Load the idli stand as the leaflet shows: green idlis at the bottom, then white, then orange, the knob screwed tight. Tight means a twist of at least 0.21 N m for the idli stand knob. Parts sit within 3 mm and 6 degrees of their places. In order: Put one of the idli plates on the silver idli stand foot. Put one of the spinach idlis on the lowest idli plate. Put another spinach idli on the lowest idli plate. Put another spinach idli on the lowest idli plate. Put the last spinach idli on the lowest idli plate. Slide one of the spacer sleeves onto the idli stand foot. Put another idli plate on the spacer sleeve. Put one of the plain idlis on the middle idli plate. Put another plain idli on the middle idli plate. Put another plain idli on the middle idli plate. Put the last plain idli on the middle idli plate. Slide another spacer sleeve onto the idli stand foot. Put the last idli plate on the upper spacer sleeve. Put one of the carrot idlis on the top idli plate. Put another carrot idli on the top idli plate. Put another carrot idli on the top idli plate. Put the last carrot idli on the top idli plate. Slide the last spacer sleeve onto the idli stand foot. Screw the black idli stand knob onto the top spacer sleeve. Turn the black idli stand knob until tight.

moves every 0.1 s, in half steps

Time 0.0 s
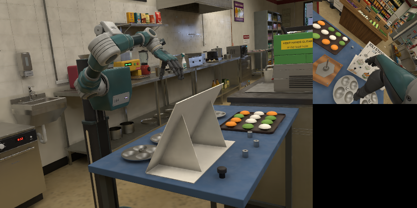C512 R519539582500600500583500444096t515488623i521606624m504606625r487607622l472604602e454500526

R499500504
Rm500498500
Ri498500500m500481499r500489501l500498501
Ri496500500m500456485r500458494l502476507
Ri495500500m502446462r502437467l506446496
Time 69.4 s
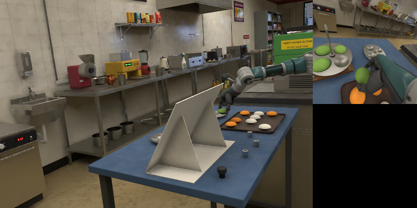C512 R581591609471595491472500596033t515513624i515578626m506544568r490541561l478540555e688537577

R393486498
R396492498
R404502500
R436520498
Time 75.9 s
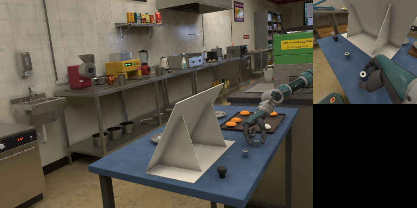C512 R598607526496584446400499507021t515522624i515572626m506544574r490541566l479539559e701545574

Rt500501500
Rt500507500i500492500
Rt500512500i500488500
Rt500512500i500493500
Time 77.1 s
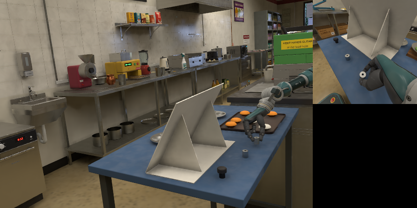C512 R598603526495584446400499507008t515529624i516560626m506544569r490540561l479540555e702545573

R501458496
R500472497m500500497r500501497l500500498
hold
R500498497m500500497r500501497l500501498
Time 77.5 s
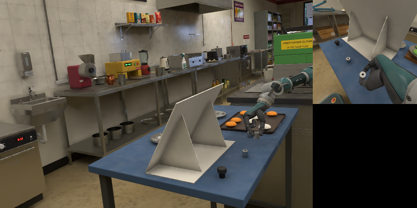C512 R598598526496584446400500507008t515529624i516560626m507544566r490541558l479540553e703544573

hold
R500496497m500500497r500501498l500501498
R499476502
R495454509
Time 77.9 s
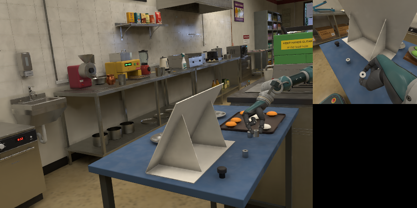C512 R598595527495584446400499507008t515529624i516560626m507544563r490542556l478541551e703544573

R489438527500506500500
R481428548500512500500
R476428567500518500500
R470434578500520500500
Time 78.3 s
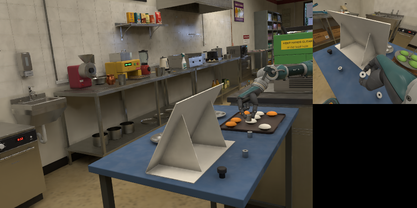C512 R594580539490584447402499518008t515529624i516560625m507544563r490542556l478541551e704542572

R467440583500522500500
R461446584500524500500
R457450583500524500500e473484509
R452454582501526498500e463482512
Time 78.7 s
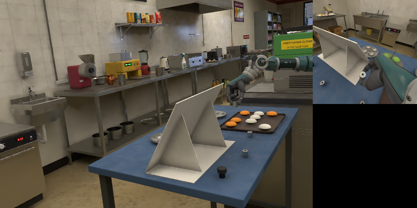C512 R584569558481584449406500535008t515529624i516560625m507544563r490542556l478541551e700539574

R445460581501526498500e457478513
R441466581500526500500e449482514
R436468580502526501500e445484513
R435472578503526500500e440486512
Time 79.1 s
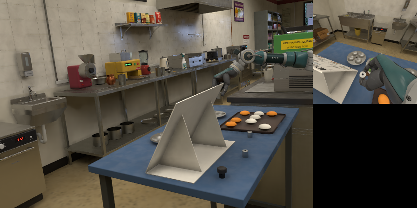C512 R571562577472584453415501552008t515529624i516560625m507544563r490542556l478541551e689535577

R435474578503526500500e434484510
R433478577502524501500e432480506
R432482579502522501500
R432484579502520501500
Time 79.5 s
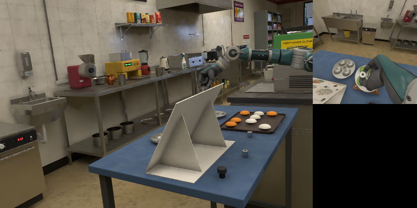C512 R558557593466584458423501564008t515529624i516560625m507544563r490542556l478541551e674531579

R437492572500514500500
R444502563501508498500t502512497m500501500r499501500l500501500
R461516541503504500500
R480526520
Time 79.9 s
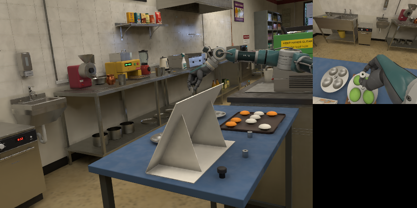C512 R545558607463584460428502569008t516529624i516560626m507545563r490543556l478542551e658530578

R494520508
hold
hold
hold
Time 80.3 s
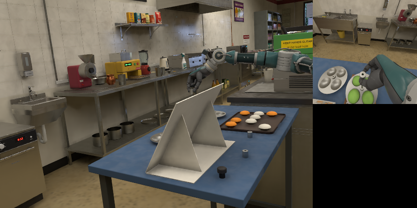C512 R545560608463584461428501569008t516529624i516560626m507545563r490543556l478542551e657532578

hold
hold
R501502496
R501506496
R501510496
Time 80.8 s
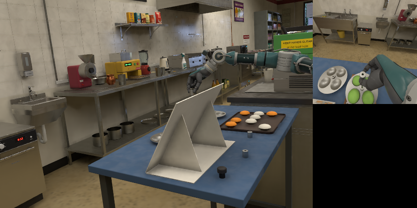C512 R545562608463584461428501569008t516529624i516560626m507545563r490543556l478542551e657532578

R502510497
R502508497
R501506496
hold
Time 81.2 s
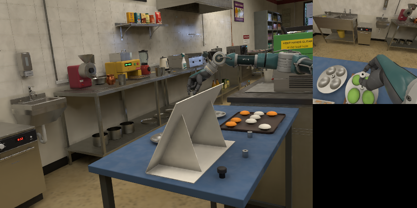C512 R545564608463584461428501569008t516529624i516560626m507545563r490543556l478542551e657533578

hold
hold
R501504498503500500500
R501512498
R501516496
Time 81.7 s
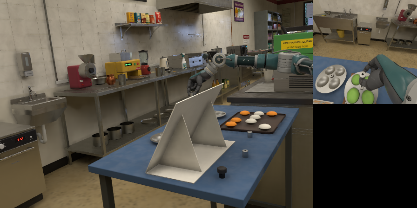C512 R545566608463585462428500569008t516529624i516560625m507545563r490543556l478542551e657534578

R501514496
hold
hold
hold
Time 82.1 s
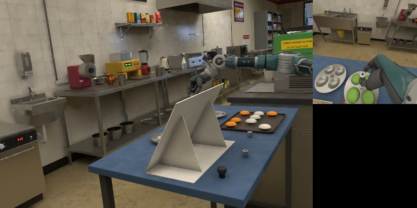C512 R545567608463585462428500569008t516529624i516560625m507545563r490543556l478542551e657534578

hold
hold
R502516497
R502534497
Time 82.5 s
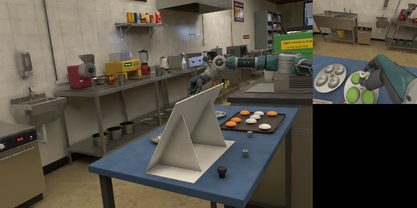C512 R545570608463585462428500569008t516529624i516560625m507545563r490543556l478542551e658535578

R500546497
R500548497
R501550496e500516500
R502550497
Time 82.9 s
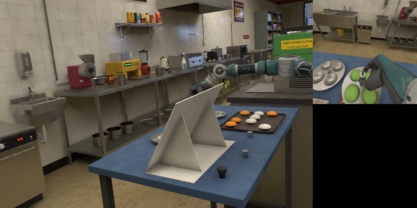C512 R545581608463585462428500569008t516529624i516560625m507545563r490543556l478542551e658539579

R501548496
R502548497
R500538497
R500530497
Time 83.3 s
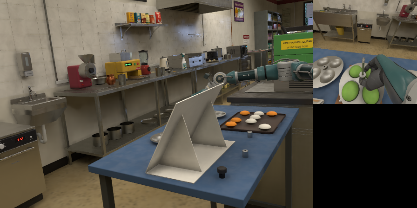C512 R545590608463585462428500569008t516529624i516560625m507545563r490543556l478542551e658543579

R501522496
R502516497
hold
hold
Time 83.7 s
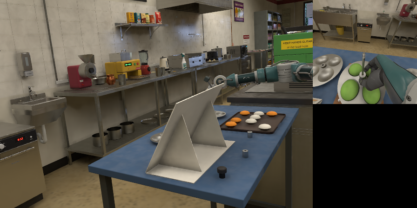C512 R545594608463585462428500569008t516529624i516560625m507545563r490543556l478542551e657545579

R501498496
hold
Rt500513496i501490497
hold
Rt500506499i501495499
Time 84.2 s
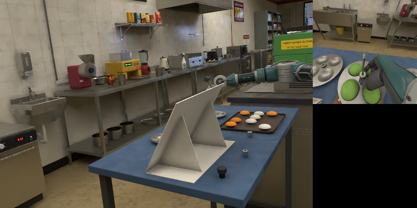C512 R545594608463585462428500569008t516530624i516560626m507545563r490543556l478542551e657545579

Rt500499500i501500500
R500496497t500498500
R500494497i500501500
R501488496t500498500i499502500
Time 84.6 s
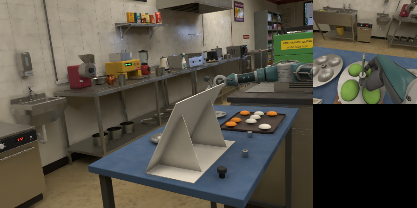C512 R544593608463585462428500569012t516527624i516562626m507545563r490543556l478542551e657544579

R502478497t500498500i499503500
R502466497500502500500t500494500i499509499m500498503r500499504l501498502
R501452498t500496500m500497505l500499502
R506458505501502498500t500498500m500500505r501497504l500499504
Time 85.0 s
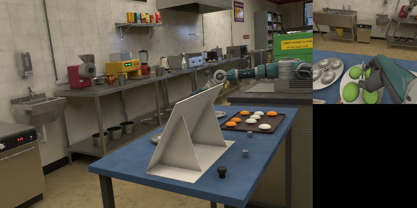C512 R545585608463585462429500570019t515522624i515570625m507542567r490542559l478541553e658542579

R512482517501502498500i500502500m500500506r500499505l500499503
R514498518500502500500m500501506r500499505l501498504
R507502508r500500504l501499503
Rl501499503
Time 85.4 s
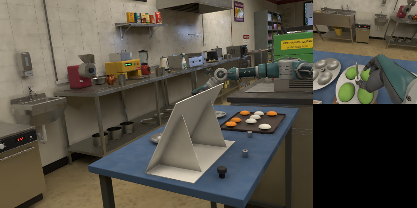C512 R547585612463585463430500571020t515522624i515571625m507543573r490540564l478539557e659541579

R499498494m499500502r500500502
Rr500500501l500500502
hold
hold
Rt499497501i499505501
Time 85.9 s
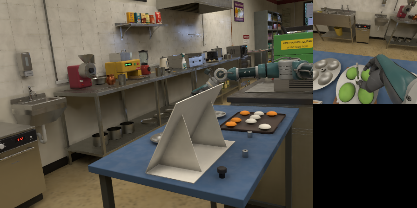C512 R547585612463585463430500571020t515522624i515571625m506543574r490540566l479539560e659541579

Rt499486502i499516502
Rt500474500i500527500
Rt501472498i501526498
Rt501479497i501517497
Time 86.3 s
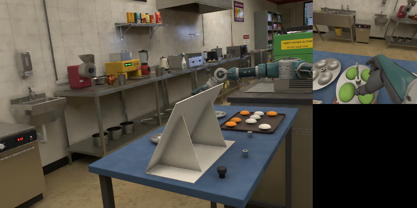C512 R547585612463585463430500571063t515494625i515601625m506543575r490540566l479539560e659541579

Ri500508498
hold
hold
R512504514500502500500t500502501i500497501
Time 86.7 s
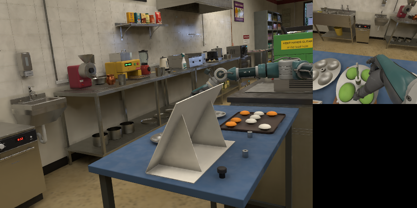C512 R547585612463585463430500571071t516488623i515605624m506543575r490540566l479539560e659541579

R524512534501506498500t500508501i500492501
R537520556502518497500t500512501i500488501
R543524568504528495500t500513501i500490500
R548524572502534494500i500494498
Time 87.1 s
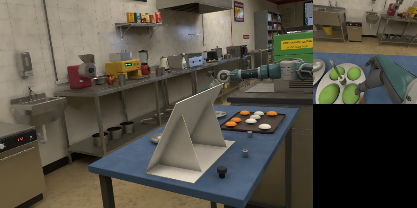C512 R554589624460586468439501579053t516499626i515591626m506543575r490540566l479539560e661542579

R546524571503536492500i500493490
R543522568505536494500t500501497i501489482
R543522566505536494500t500505493i501490485
R543522568505538494500t500510485i501491492
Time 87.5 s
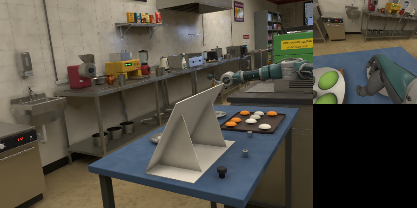C512 R564595642458589483465502594038t516508621i516577609m506543575r490540566l479539560e662542579

R544524571505538494500t500510484i501491498
R545526573503536492500t500510488i500496499e467502497
R547526574503530492500t501510495i501497500e458506493
R540518563504520495500t499500501i500497500m500500499
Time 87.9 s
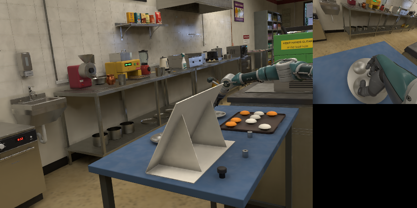C512 R574601659459591495489501599021t517521607i517571608m506543575r490540566l479539560e657543579

R530516546t500501500i501493499m500500497r500500498l500500498
R517508523t501502499i500499500m501500500r499500500l501500500
Rt501504499i500502500m500500501r500500501
R502498494t501503499r500500501l500500501
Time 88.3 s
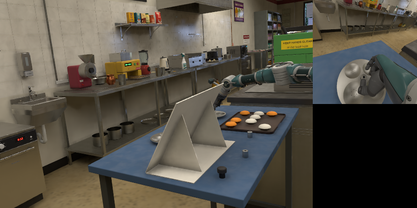C512 R577603664460591496491501600019t517523606i517569608m506543574r490540566l479539560e652546578

Rt500502500
hold
hold
hold
R502496491
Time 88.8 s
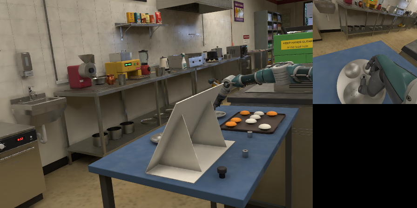C512 R577603664460591496491500600018t517524606i517570608m506543574r490540566l478539560e652546578

hold
hold
hold
R502514494
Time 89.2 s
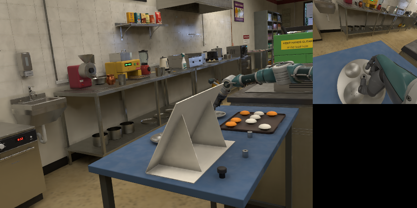C512 R577603664460591496491500600018t517524606i517570608m506543574r490540566l478539560e653546578

R502528494
R501532496
R502526494
R502512494
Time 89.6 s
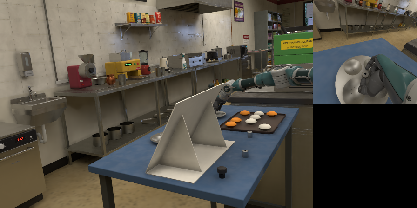C512 R577610664460591496491500600018t517524606i517570608m506543574r490540566l478539560e651549577

hold
hold
Rt500502500i500497500
Rt500505500i500495500
hold
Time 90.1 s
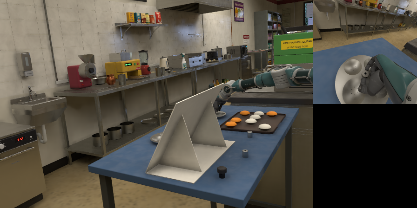C512 R577610664460591496491500600013t517527606i517566608m506543574r490540566l478539560e651550577

Ri500495500
Ri500495500
Rt500497500i501495500
R502498494i501495500
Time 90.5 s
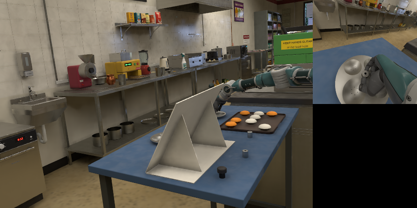C512 R577610664460591496491500600010t517527607i518562608m506543574r490540566l478539560e651549577

Rt500501499i500498499
Rt501506498i501496497m500500498r500500498l501500498
Rt501508498i501495497m500500497r500500497
R502494494m500500497r500500497l501500497
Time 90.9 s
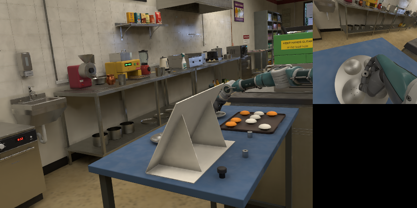C512 R577610664460591496491500600008t518530606i518561608m506543572r490540564l479539558e651550577

R502484494t500506498i501493497m500500497r500500497
R502472494t500507497i501492496m500500497r500500497l501500497
R502462494i501491496m500500497r500500497
R502458494m501500497r500500497l500500498
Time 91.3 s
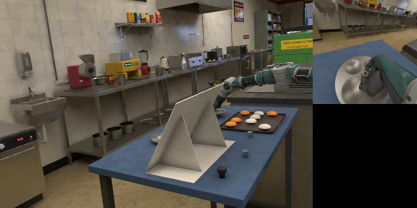C512 R577605664460591496491500600007t518530607i518561608m506543568r490540560l479539555e652547578

R502470494t500508496i502489495m501500497r500501497l500500498
Ri502489494m500500497l500501498
Rt500509496m500500497r500501498l500501498
Rm500501498
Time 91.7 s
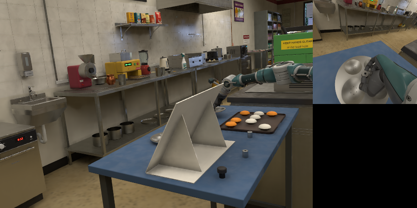C512 R577603664460591496491500600007t517530607i518561609m507543564r490541558l479540552e653545578

R500494493
R498478486m500501499r499501499l500501499
R493460477
R480444457502494501500
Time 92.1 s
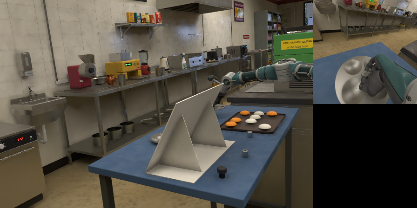C512 R576599662460591496491500600008t517530607i518561609m507545563r490541557l478541551e655543578

R469438438502488501500r500502499l500501499
R462436428502486501500
R458436423500484500500
R458434423500480500500
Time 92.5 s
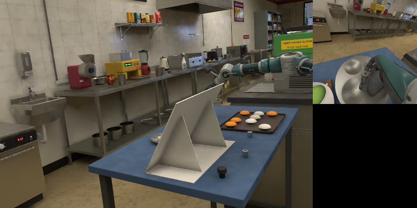C512 R568586648459591493481499598008t517530607i518561609m507545563r490543556l478542550e662535579

R460430427502478501500
R463422434500478503500
R464418435499478502500
R463420434500480500500e488468493
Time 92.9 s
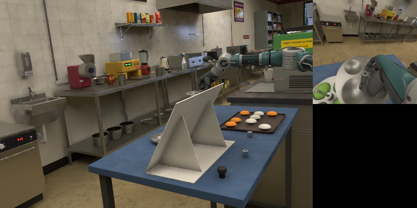C512 R559568632460591487464498593008t517530607i518561609m507545563r490543556l478542550e663529578

R459430428502480501500e485470493
R455452417502480501500e484482495
R453476413500484500500e481492495
R454500419500488500500e478496496
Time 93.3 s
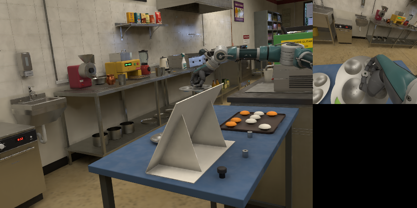C512 R549559615462591482452497588008t517530607i518561609m507545563r490543556l478542550e660524577

R461518430500492500500e480500497
R475528453e486508499
R491530475e494510501
R499518492499500502500e499510502
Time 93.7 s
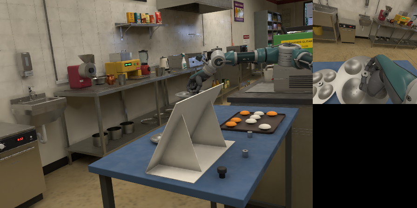C512 R544566607463591481450497587008t517530607i518561609m507545563r490543556l478542550e657525577

R501504496e497502500
hold
hold
hold
hold
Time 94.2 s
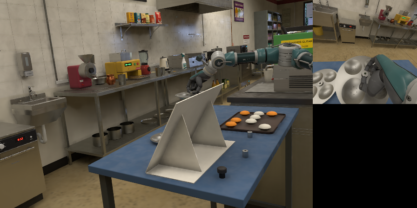C512 R544566607462591481450497587008t517530607i518561609m507545563r490543556l478542550e657525577

R501498498
hold
hold
hold
R500504497
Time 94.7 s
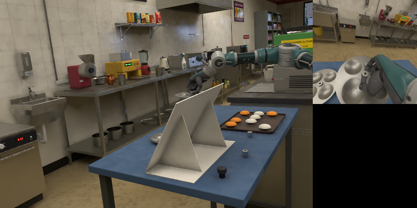C512 R544566607462591481450497587008t517530607i518561609m507545563r490543556l478542550e657525577

R500510497
R501512498499502502500
R502510497
R502506497500500500500
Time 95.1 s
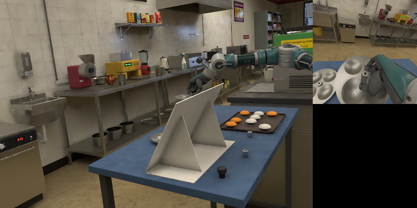C512 R544569607461590481451498587008t517530607i518561609m507545563r490543556l478542550e657526577

hold
hold
hold
R501504496
R501512496
